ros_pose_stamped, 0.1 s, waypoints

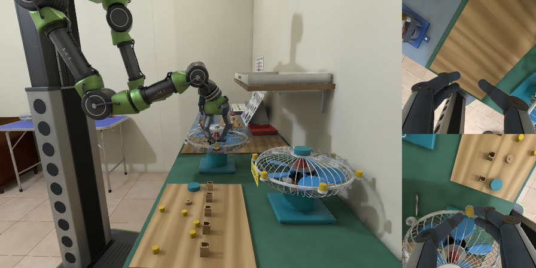R 608 -86 169, -1 -4 -100, -83 -56 3, 18, tips 0 -18 146, 12 17 147, -12 16 146. L 466 361 183, 0 0 -100, 65 -76 0, 32, tips 0 25 145, 12 -24 146, -12 -24 146. Base. Camera 764 -911 407, -24 94 -25, 97 24 -3
right_pose: {position: {x: 0.6080, y: -0.0862, z: 0.1691}, orientation: {x: 0.884, y: -0.467, z: 0.006, w: 0.018}}
right_gripper: {position: 0.0180}
right_thumb: {thumb_x: 0.0000, thumb_y: -0.0182, thumb_z: 0.1455}
right_index: {index_x: 0.0115, index_y: 0.0172, index_z: 0.1468}
right_middle: {middle_x: -0.0115, middle_y: 0.0165, middle_z: 0.1463}
left_pose: {position: {x: 0.4658, y: 0.3606, z: 0.1832}, orientation: {x: 0.938, y: 0.348, z: 0.000, w: 0.000}}
left_gripper: {position: 0.0323}
left_thumb: {thumb_x: 0.0000, thumb_y: 0.0254, thumb_z: 0.1453}
left_index: {index_x: 0.0115, index_y: -0.0239, index_z: 0.1461}
left_middle: {middle_x: -0.0115, middle_y: -0.0241, middle_z: 0.1463}
base: {forward: 0.0000, left: 0.0000, turn_left: 0.000}

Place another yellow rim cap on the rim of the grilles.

right_pose: {position: {x: 0.6096, y: -0.0904, z: 0.1816}, orientation: {x: 0.883, y: -0.470, z: 0.004, w: 0.018}}
right_gripper: {position: 0.0222}
right_thumb: {thumb_x: 0.0000, thumb_y: -0.0204, thumb_z: 0.1455}
right_index: {index_x: 0.0115, index_y: 0.0191, index_z: 0.1470}
right_middle: {middle_x: -0.0115, middle_y: 0.0189, middle_z: 0.1463}
left_pose: {position: {x: 0.4658, y: 0.3603, z: 0.1833}, orientation: {x: 0.938, y: 0.348, z: 0.000, w: 0.000}}
left_gripper: {position: 0.0325}
left_thumb: {thumb_x: 0.0000, thumb_y: 0.0258, thumb_z: 0.1444}
left_index: {index_x: 0.0115, index_y: -0.0240, index_z: 0.1461}
left_middle: {middle_x: -0.0115, middle_y: -0.0242, middle_z: 0.1463}
base: {forward: 0.0003, left: -0.0001, turn_left: 0.000}
